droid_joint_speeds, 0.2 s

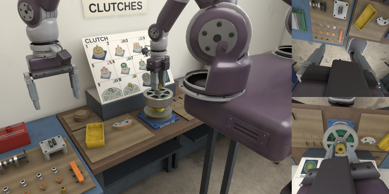R joints -25 45 25 76 -1 34 -168, 471 4 165, 0 -1 -100, -24 97 -1, 39. L joints 37 24 22 97 0 37 -37, 374 429 269, 0 0 -100, 0 -100 0, 94. Torso joints 798. Base. Camera -197 532 532, 74 -51 -44, -57 -82 -1

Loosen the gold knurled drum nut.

[0.00, 0.00, 0.00, 0.00, 0.00, 0.00, 0.00, 0.57, 0.00, 0.00, 0.00, 0.00, 0.00, 0.00, 0.00, 0.00, 0.000, 0.000, 0.000, 0.00]
